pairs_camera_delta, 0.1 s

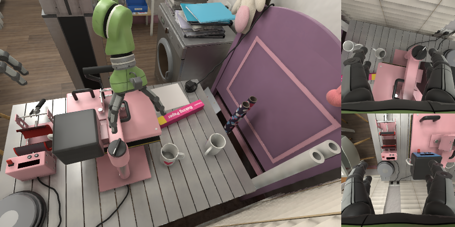R -448 -83 432, -13 56 82, 94 -18 27, 126, tips 18 -74 147, 18 74 147, -18 74 147, -18 -74 147. L -96 12 521, 14 88 46, -87 32 -36, 126, tips 18 74 147, 18 -74 147, -18 -74 147, -18 74 147. Camera 838, 13 -56 -82

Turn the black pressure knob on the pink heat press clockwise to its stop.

R: position x=+0 y=+0 z=+0 | L: position x=-5 y=+20 z=+12
